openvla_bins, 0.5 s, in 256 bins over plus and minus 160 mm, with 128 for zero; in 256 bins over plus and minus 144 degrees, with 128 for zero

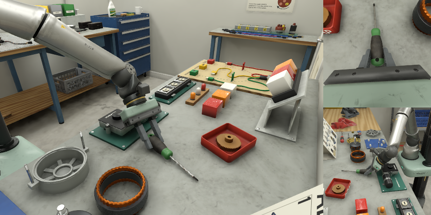R -21 103 634, 42 90 -8, -77 31 -56, 32. Base. Camera 415, 0 -88 -48

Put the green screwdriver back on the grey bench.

129 128 128 128 128 128 124 128 128 128
